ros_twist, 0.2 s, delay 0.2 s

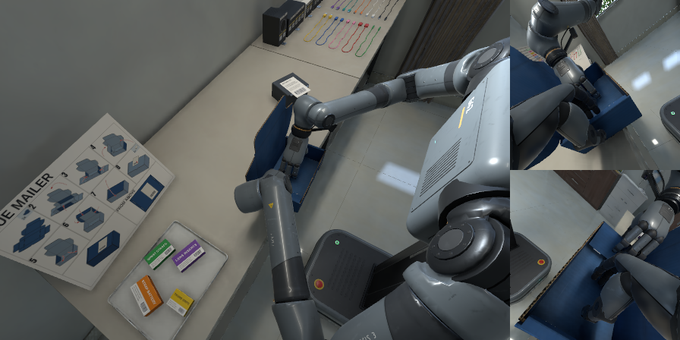R 425 -69 824, 1 -14 -99, -5 99 -14, 53, tips 17 13 124, 27 82 125, 6 82 125, -16 81 121. L 424 72 853, 0 -12 -99, -5 99 -12, 31, tips 17 -23 123, 26 -71 125, 6 -71 124, -15 -71 121. Base. Camera 270 418 1565, 31 -45 -84, -85 -52 -4

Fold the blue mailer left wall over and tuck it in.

right_twist: {linear: {x: 0.001, y: 0.000, z: -0.002}, angular: {x: 0.02, y: 0.00, z: 0.00}}
right_gripper: {position: 0.065}
right_thumb: {thumb_x: 0.000, thumb_y: 0.000, thumb_z: 0.000}
right_index: {index_x: 0.001, index_y: -0.005, index_z: -0.001}
right_middle: {middle_x: 0.000, middle_y: 0.000, middle_z: 0.000}
right_ring: {ring_x: 0.000, ring_y: 0.000, ring_z: 0.000}
left_twist: {linear: {x: -0.002, y: -0.002, z: -0.043}, angular: {x: 0.12, y: 0.03, z: 0.00}}
left_gripper: {position: 0.030}
left_thumb: {thumb_x: 0.000, thumb_y: 0.000, thumb_z: 0.000}
left_index: {index_x: 0.000, index_y: 0.000, index_z: 0.000}
left_middle: {middle_x: 0.000, middle_y: 0.000, middle_z: 0.000}
left_ring: {ring_x: 0.000, ring_y: 0.000, ring_z: 0.000}
cmd_vel: {linear: {x: 0.000, y: 0.000}, angular: {z: 0.00}}
